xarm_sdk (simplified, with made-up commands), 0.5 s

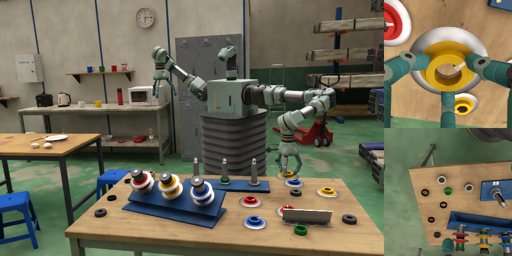R 373 -255 463, 0 0 -100, 0 100 0, 142, tips 0 -82 147, 71 41 147, -71 41 147. L 309 538 133, 0 1 -100, -24 -97 -1, 44, tips 0 30 145, 26 -15 145, -26 -15 145. Base. Camera 1517 1171 647, -68 -70 -21, -71 70 -5
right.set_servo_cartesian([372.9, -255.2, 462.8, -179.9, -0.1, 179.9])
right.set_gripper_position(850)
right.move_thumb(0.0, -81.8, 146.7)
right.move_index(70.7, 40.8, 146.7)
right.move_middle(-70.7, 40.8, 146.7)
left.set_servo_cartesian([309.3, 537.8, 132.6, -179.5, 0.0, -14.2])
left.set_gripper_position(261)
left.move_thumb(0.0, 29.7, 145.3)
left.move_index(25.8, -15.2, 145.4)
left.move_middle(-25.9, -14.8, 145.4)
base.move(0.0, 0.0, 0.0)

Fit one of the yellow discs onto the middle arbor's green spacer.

right.set_servo_cartesian([372.8, -255.6, 462.8, -180.0, 0.0, 179.9])
left.set_servo_cartesian([340.7, 386.4, 194.8, -179.7, 0.0, -39.6])
left.set_gripper_position(171)
left.move_thumb(0.0, 4.8, 134.0)
left.move_index(-5.2, 2.7, 127.1)
left.move_middle(5.3, 2.9, 127.3)
